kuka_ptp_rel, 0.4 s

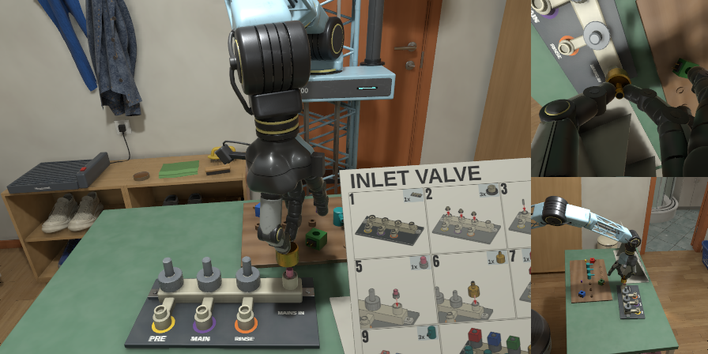R joints 29 59 40 73 -36 65 -145, 854 -89 133, -8 4 -100, -93 35 9, 7, tips 0 -17 176, 30 94 176, 0 14 178, -30 95 176. Torso joints 556. Base. Camera 1335 -63 458, -90 -10 -42, -9 99 -6

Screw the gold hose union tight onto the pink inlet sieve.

PTP_REL {A1 -0.43, A2 0.54, A3 -0.08, A4 -0.87, A5 -0.56, A6 0.20, A7 -1.48}
GRIP(0.0)
